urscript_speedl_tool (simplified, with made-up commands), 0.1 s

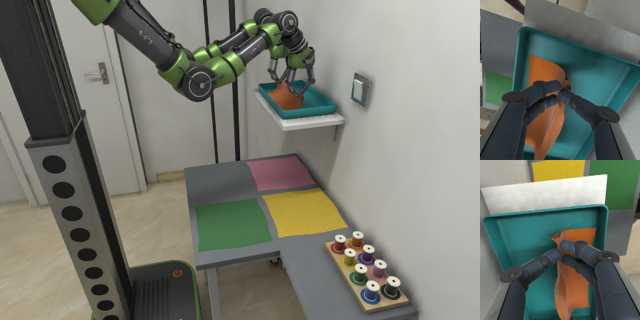R 197 359 1092, 0 100 0, -98 0 -21, 0, tips 0 -6 142, 12 8 144, -12 9 145. L 152 367 1290, 0 100 0, 92 0 40, 0, tips 0 6 142, 12 -7 145, -12 -9 145. Base. Camera 777, -2 50 87, 100 3 0

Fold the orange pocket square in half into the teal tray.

right: speedl(in_tool([0.002, -0.037, 0.048, 0.00, 0.00, 0.00]), a=5)
right: rq_move(255)
right: set_thumb([0.000, 0.000, 0.000])
right: set_index([0.000, 0.000, 0.000])
right: set_middle([0.000, 0.000, 0.000])
left: speedl(in_tool([-0.001, 0.041, 0.038, 0.00, 0.00, 0.00]), a=5)
left: rq_move(255)
left: set_thumb([0.000, 0.000, 0.000])
left: set_index([0.000, 0.000, 0.000])
left: set_middle([0.000, 0.000, 0.000])
set_base([0.000, 0.000, 0.00])
